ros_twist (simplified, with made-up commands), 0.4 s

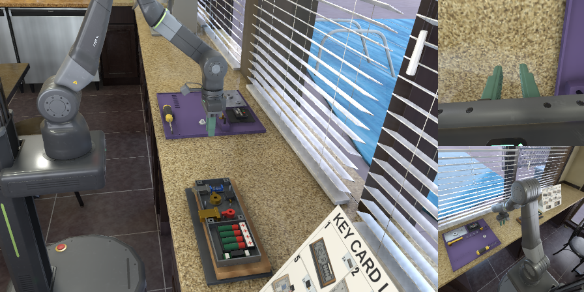R 521 -70 952, -1 0 -100, 2 100 0, 25. Base. Camera 261 -1140 1544, 23 83 -51, 97 -24 5

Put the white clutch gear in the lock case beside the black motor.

twist: {linear: {x: 0.015, y: 0.238, z: 0.000}, angular: {x: 0.00, y: 0.00, z: 0.00}}
gripper: {position: 0.025}
cmd_vel: {linear: {x: 0.000, y: 0.000}, angular: {z: 0.000}}
